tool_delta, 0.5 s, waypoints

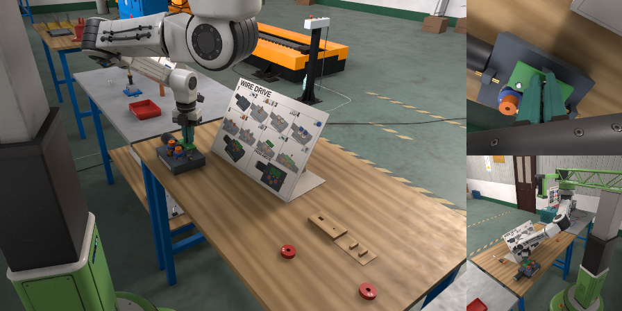R -164 615 1113, 0 100 0, 95 0 -31, 7. Base. Camera 695, 0 52 85, 100 0 0

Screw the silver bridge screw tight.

R499500501500500492515 B500500500
